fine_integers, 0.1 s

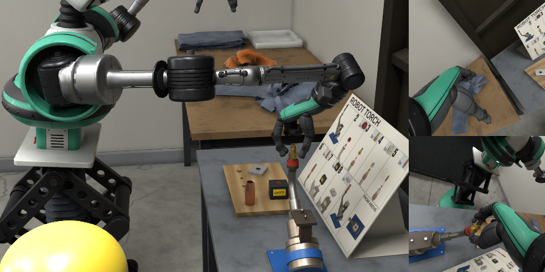R 537 -270 252, -2 -1 -100, -85 53 1, 26, tips 15 26 124, 24 67 126, 6 67 125, -10 40 66, -21 39 59. L 434 401 463, 0 0 -100, -100 0 0, 96, tips 15 12 123, 21 -106 124, 4 -106 125, -13 -107 122, -28 -104 102. Base. Camera 243 -1446 777, 7 92 -38, 100 -9 -2
53662,-27047,25199,15148,-27320,-31,2631,1519,2612,12443,2422,6749,12577,649,6737,12539,-982,4007,6578,-2104,3936,5945,43352,40103,46296,22193,-22210,54,9600,1505,1205,12307,2108,-10569,12422,400,-10622,12529,-1252,-10689,12155,-2812,-10439,10221,0,0,0

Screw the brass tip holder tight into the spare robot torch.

53707,-27155,25213,15143,-27325,-27,2663,1526,2619,12444,2415,6798,12570,647,6705,12540,-986,3999,6537,-2133,3932,5893,43334,40071,46312,22195,-22212,51,9600,1505,1205,12307,2108,-10569,12422,400,-10622,12529,-1252,-10689,12154,-2812,-10439,10221,5,-11,-5
